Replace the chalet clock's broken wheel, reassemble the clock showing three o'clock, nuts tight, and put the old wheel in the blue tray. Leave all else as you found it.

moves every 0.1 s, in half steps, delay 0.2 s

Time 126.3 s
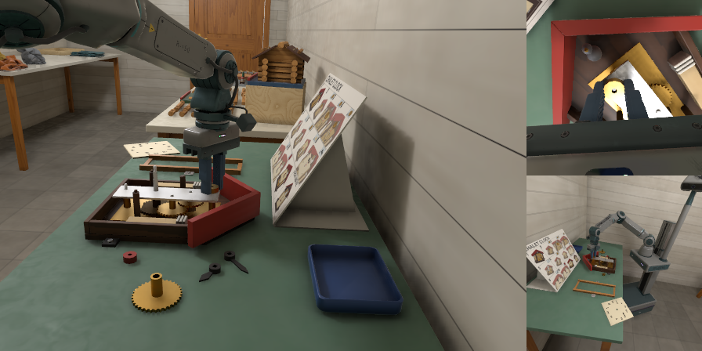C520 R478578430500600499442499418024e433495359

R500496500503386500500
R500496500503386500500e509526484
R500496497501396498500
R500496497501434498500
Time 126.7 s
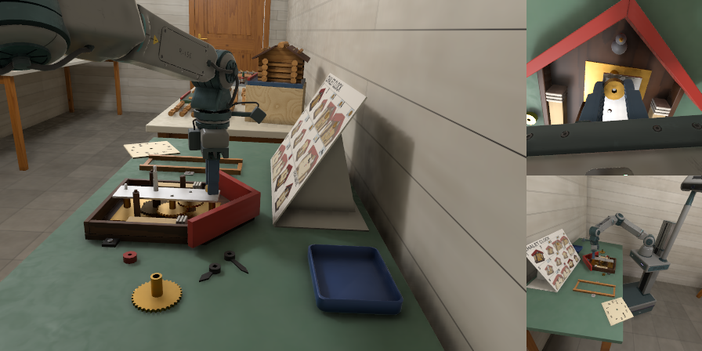C520 R478578430500600499533499406024e435500356

hold
hold
hold
R500496500500500500515
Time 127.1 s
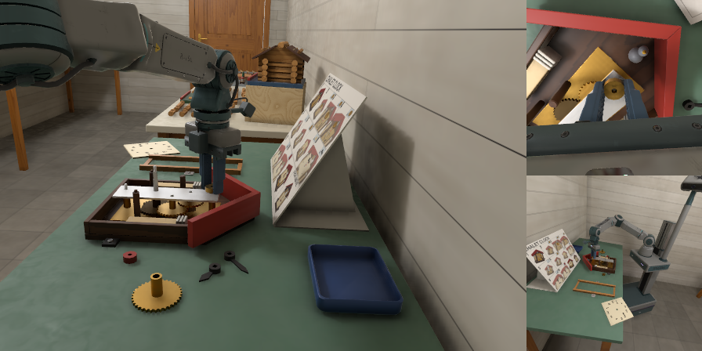C520 R478578430500600500575499434024e436504354

R500496497
R498498499
hold
R499502502502526501500e502502501
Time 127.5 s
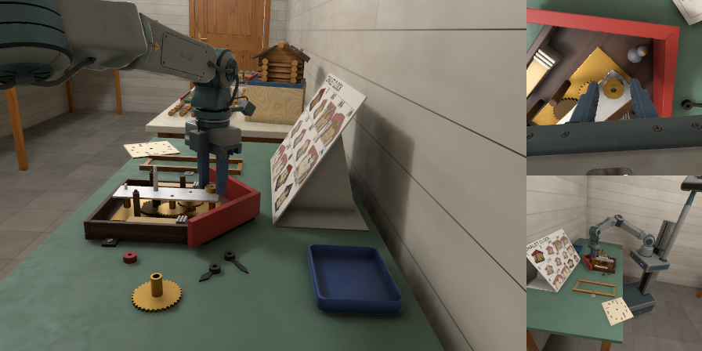C520 R479577430500600500575499434039e436503354

R500500500502572501500
R500500500499602502500e494480510
R499500502499610502500
R499500502500612500500
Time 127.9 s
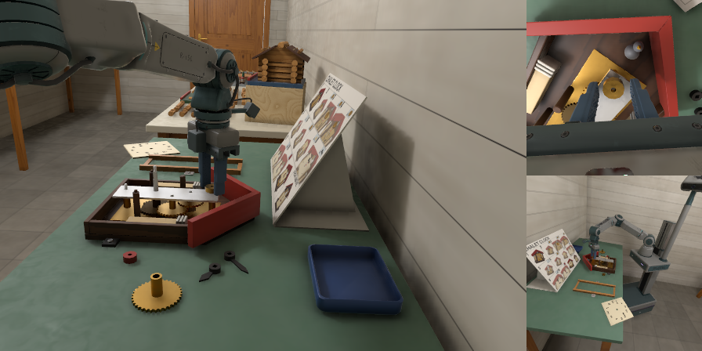C520 R478577430500600500565500424039e436502354

R498498499500614500500e489472512
R500500500499614502500
R500502500499612502500e491478516
R500498500500612500500
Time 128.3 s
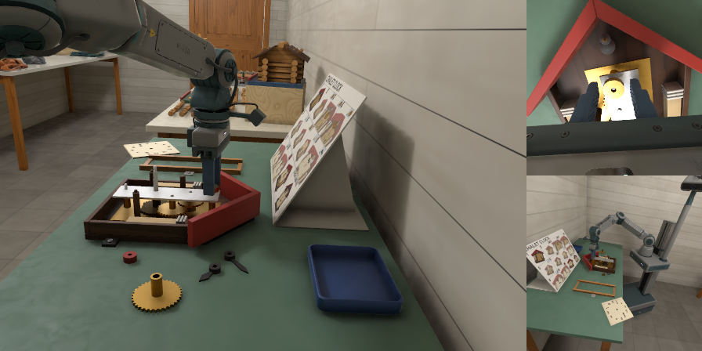C520 R478577430500600500477500403039e434496357

R498498499500612500500
R500500500499612502500e487476521
R502500501499612502500
R500500500500614500500
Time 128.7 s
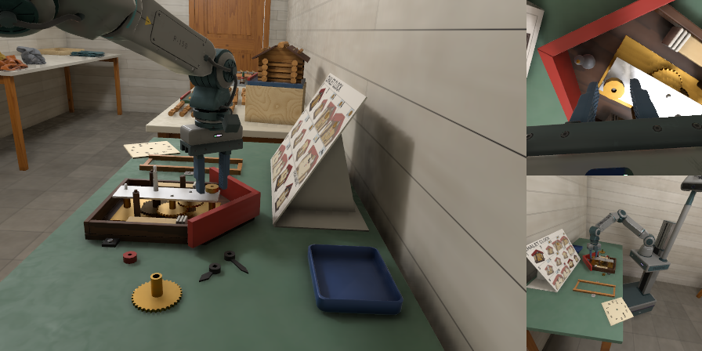C520 R478577430500600500412500453039e431490361

R499498502500614500500e487476521
R500500500502612501500
R501502498502612501500
R498500499499612502500
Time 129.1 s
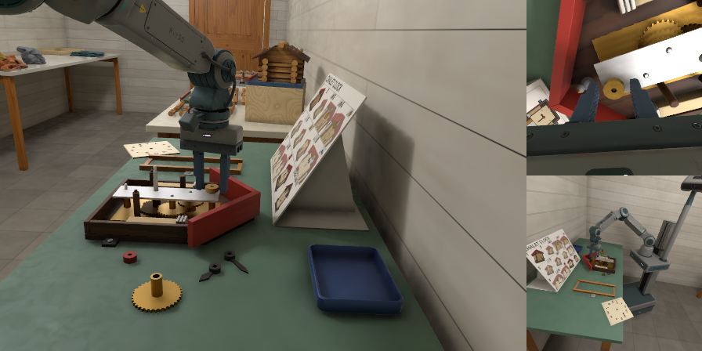C520 R478577430500600500406501535039e428485366

R499498502499612502500e485480529
R502500501500612500500
R500500500500612500500
R499500502499612502500e485486527
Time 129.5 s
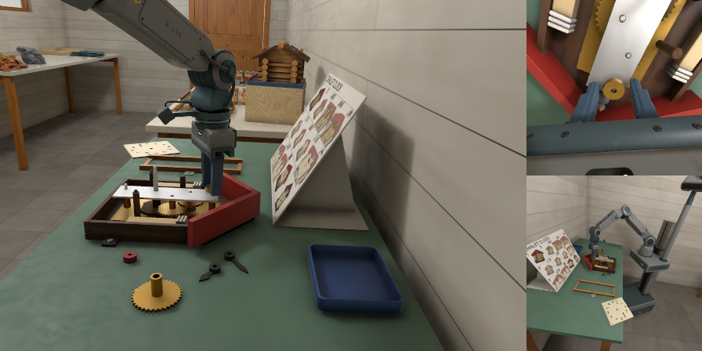C520 R478577430500600500464500593039e425480372

R500500500499612502500
R500500497500614500500
R500498500500612500500
R499500502500612500500e485490527
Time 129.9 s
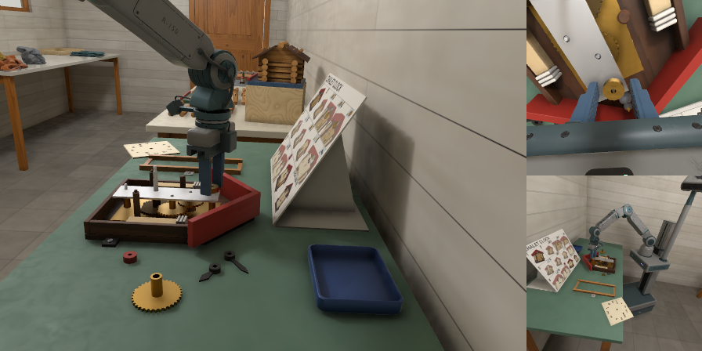C520 R478577430500600499546501589039e421477378

R500502500500612500500
R498500499500588500461
R500498500500542500500
hold
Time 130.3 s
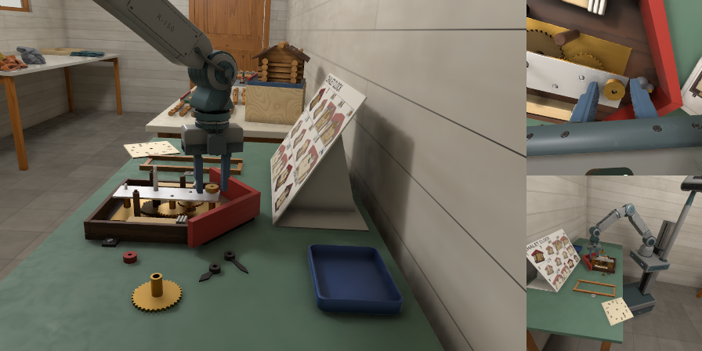C520 R478577430500600500594500535039e418474385

hold
R500500500500474500500
R498500499500430500500
R500500500500398500500
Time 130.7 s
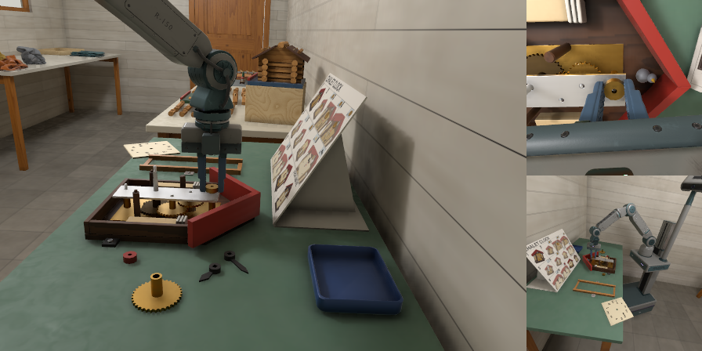C520 R478577430500600500600500506024e417474386

R500500500500388500500e520512465
R500498500500386500500
R500498500500386500500
R500498500501388498500
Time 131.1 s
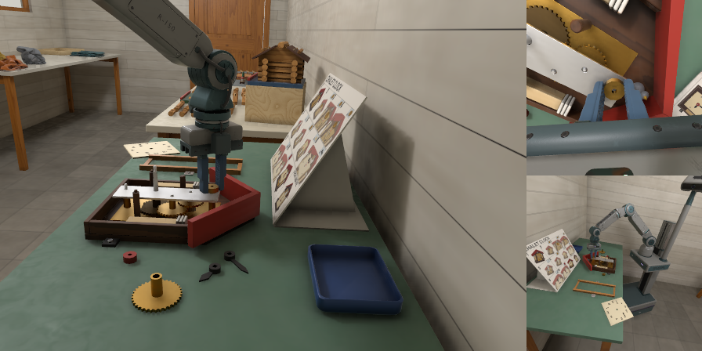C520 R478577430500600500575500566024e420475381

R500498500501388498500e518518465
R500498500500386500500
R500498500502386501500
R500498500503388500500
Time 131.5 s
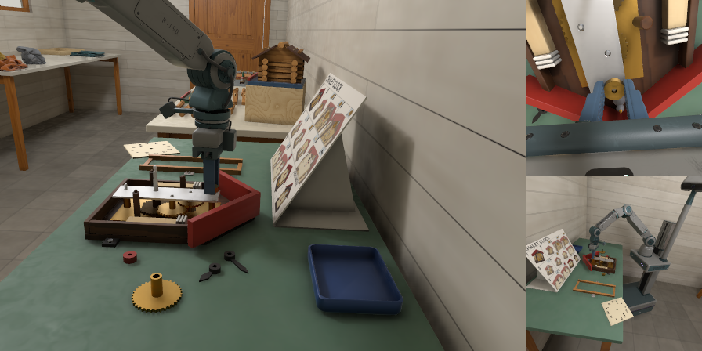C520 R478577430500600499500501600024e423478374

R500498500501388498500e516522469
R500498500501386498500
R500498500500386500500
R500498500500388500500e517526475
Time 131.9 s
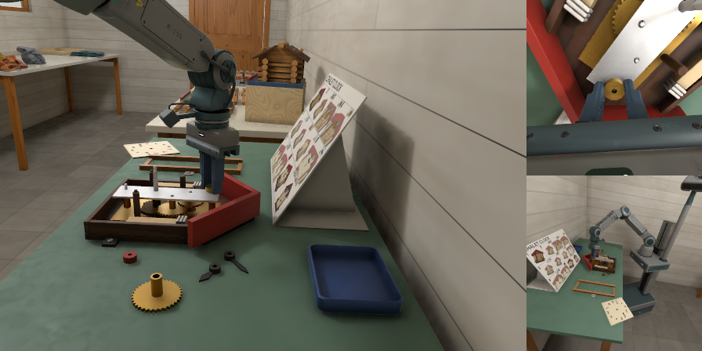C520 R478577430500600500425501566024e427483368

R500498500501388498500
R500498500501386498500
R500496500500386500500e514530478
R500496500500388500500
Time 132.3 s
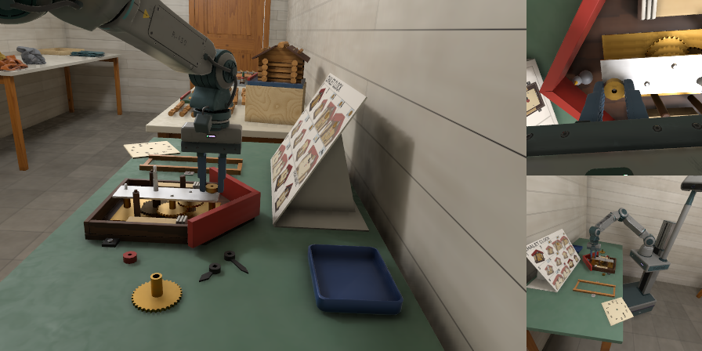C520 R478577430500600500401500487024e430488363

R500496500501388498500
R500496500501386498500e511528481
R500496500503386500500
R498496499503388500500
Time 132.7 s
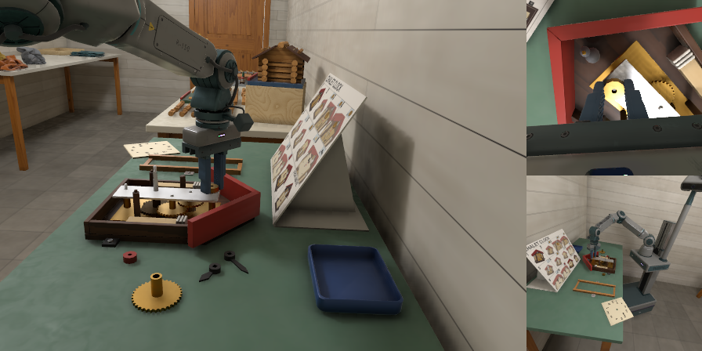C520 R478577430500600499444500417024e433494359

R498496499501388498500e511526488
R498496499501386498500
R498496499501386498500
R498496499500412500500e505520488
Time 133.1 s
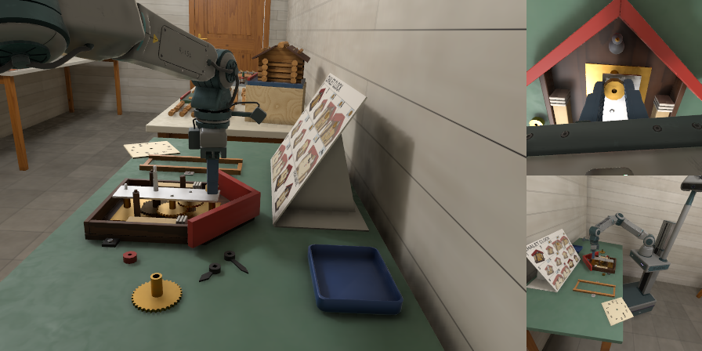C520 R478577430500600499525499403024e435500356

R498496499500458500500
hold
R500496497500498500500
hold
